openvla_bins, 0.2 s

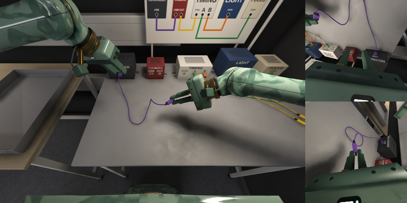R 85 -7 447, -79 25 56, -43 -88 -22, 11. L -126 -114 421, 36 30 89, -90 -14 41, 36. Base. Head 0 52. Camera 463, 0 -61 -79

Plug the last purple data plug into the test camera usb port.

97 109 136 153 89 116 0 148 136 120 125 143 133 83 128 128 128 128 128
